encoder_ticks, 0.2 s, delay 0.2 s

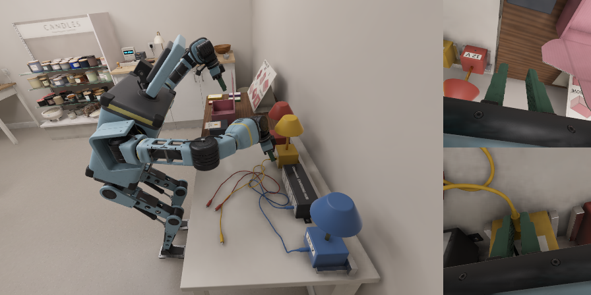R joints 125 21 -96 72 -104 73 -126, 686 -126 837, 35 -1 -94, 0 100 -1, 11. L joints 160 40 -90 109 -75 96 -111, 480 170 1103, 36 1 -93, 0 100 1, 26. Torso joints 316. Base. Camera 489 -927 1484, -4 82 -57, 100 -1 -9
3465,2287,954,2873,867,2883,620,11,3863,2507,1029,3290,1192,3144,789,26,316,0,0,2048

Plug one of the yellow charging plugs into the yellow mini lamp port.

3467,2301,951,2905,849,2876,643,0,3864,2508,1029,3291,1193,3144,789,26,316,0,0,2048
